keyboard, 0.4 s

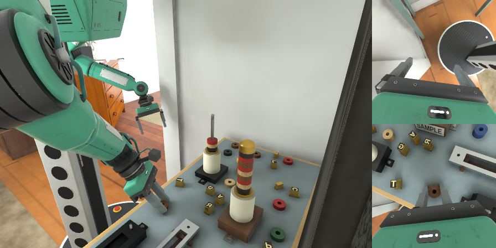R -79 457 485, 55 83 -7, -11 -1 -99, 31. L -181 476 1034, 26 92 -31, -92 14 -37, 110. Base. Camera 1254, -1 40 91, 100 3 0

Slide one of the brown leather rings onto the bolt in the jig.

R> d3 r45 w3 x10
